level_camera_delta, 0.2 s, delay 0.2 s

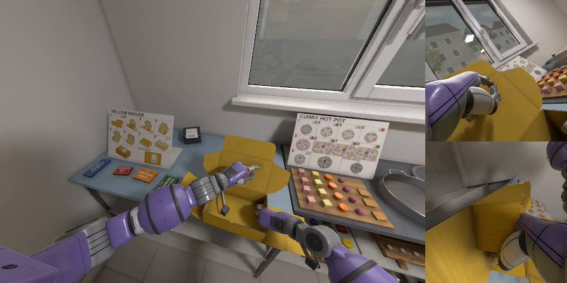R 211 590 288, 13 71 69, -98 0 18, 0, tips 15 39 124, 20 51 126, 5 51 125, -12 50 121. L 138 465 371, 51 76 40, -61 65 -47, 0, tips 33 -78 95, 28 -110 121, 5 -41 64, -10 -38 59. Base. Camera 1395, 0 60 80, 100 0 0

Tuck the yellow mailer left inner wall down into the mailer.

R500505499501499500500t502529486i499479490m500493496r501495497 L488491462500500500500t500500500i501500500m500500500r500501501 B500500500
